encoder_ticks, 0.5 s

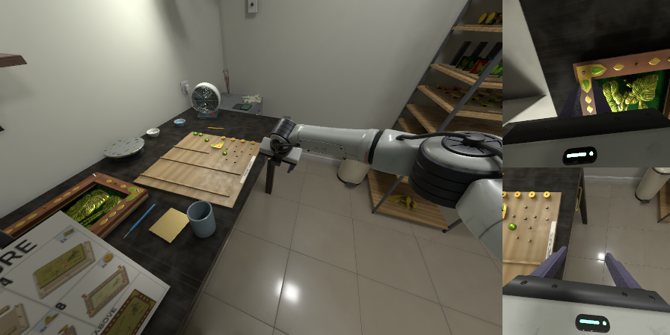R joints 92 4 -108 58 -108 59 79, 688 -21 86, 52 0 -85, -22 -97 -14, 96. L joints 88 117 -101 114 86 -78 -17, 217 563 52, 0 0 -100, 23 97 0, 28. Torso joints 299. Base. Camera 154 12 526, 75 10 -65, 14 -99 0
3091,2089,820,2708,820,2717,2947,96,3047,3383,902,3342,3023,1160,1859,28,299,0,0,2048

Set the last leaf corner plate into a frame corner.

3091,2089,820,2707,820,2717,2947,96,3049,3368,955,3344,3043,1110,1874,65,299,0,0,2048
